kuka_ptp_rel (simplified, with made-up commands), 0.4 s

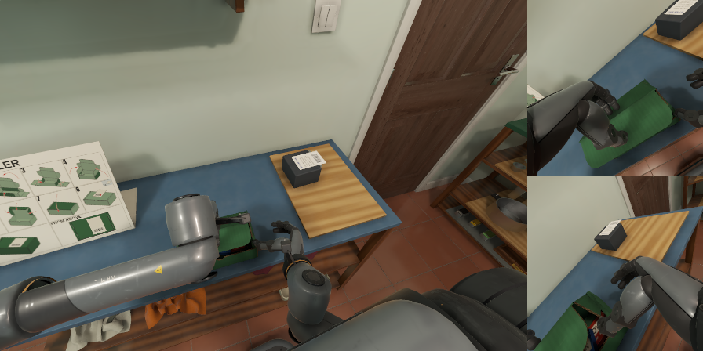R joints -33 32 -41 128 -53 -53 158, 397 -153 886, 74 48 -47, 40 -88 -26, 67, tips 18 -2 122, 27 81 125, 6 81 125, -13 40 66. L joints 50 40 -74 130 26 -93 88, 430 -12 934, -10 1 -99, -99 8 11, 44, tips 18 -17 123, 26 -77 124, 6 -77 124, -15 -77 121. Torso joints 693. Base. Camera 123 -28 1447, 64 -25 -73, -37 -93 0

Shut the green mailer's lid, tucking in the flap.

R: PTP_REL {A1 4.43, A2 14.86, A3 7.46, A4 9.03, A5 24.90, A6 -3.75, A7 -24.29}
R: GRIP(53.2)
R: SET_thumb({thumb_x -1.8, thumb_y 14.4, thumb_z 2.1})
R: SET_ring({ring_x 0.2, ring_y -0.3, ring_z 1.2})
L: PTP_REL {A1 -0.04, A2 0.09, A3 0.04, A4 -0.08, A5 0.04, A6 0.17, A7 -0.08}
L: GRIP(41.2)
L: SET_thumb({thumb_x -0.3, thumb_y -1.0, thumb_z 0.4})
